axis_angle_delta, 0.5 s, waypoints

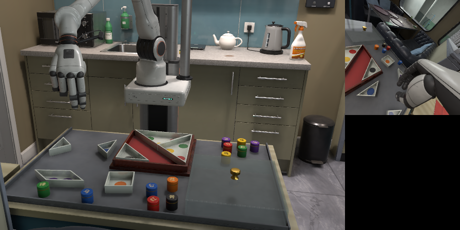R 622 -137 996, -6 -2 -100, 93 35 -6, 16, tips 22 48 176, 34 85 178, 9 85 178, -14 57 93, -30 55 85. Base. Camera 1637 336 1363, -93 -13 -36, -15 99 2

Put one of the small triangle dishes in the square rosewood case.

position: -0.5 -7.7 -0.1; rotation: 0.15 -0.28 0.95 25.1; gripper: 1.6; thumb: 0.0 0.0 0.0; middle: 0.0 0.0 0.0; ring: 0.0 0.0 0.0; little: 0.1 0.0 0.0
